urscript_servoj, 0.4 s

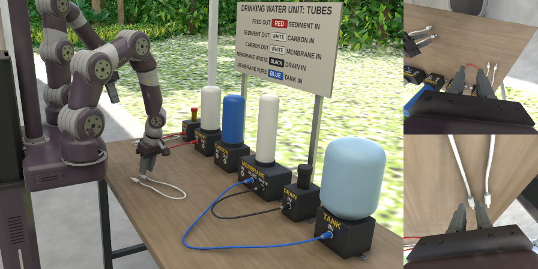R joints -24 18 41 107 49 22 -137, 310 -9 45, -12 25 -96, -91 -42 0, 25. L joints 38 -2 -10 147 25 45 -57, 277 275 251, 22 -21 -95, 4 98 -20, 28. Torso joints 667. Base. Camera -117 -1291 636, 43 84 -32, 89 -45 2
servoj([-0.4208, 0.3086, 0.7176, 1.8660, 0.8510, 0.3781, -2.3984]) # right
rq_move(187) # right
servoj([0.6650, -0.0268, -0.1808, 2.5621, 0.4321, 0.7871, -0.9906]) # left
rq_move(179) # left
set_torso([0.667])
set_base([0.000, 0.000, 0.0000])

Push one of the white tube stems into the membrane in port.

servoj([-0.4123, 0.3079, 0.7704, 1.8300, 0.9092, 0.3845, -2.4646]) # right
set_base([0.000, 0.000, 0.0002])
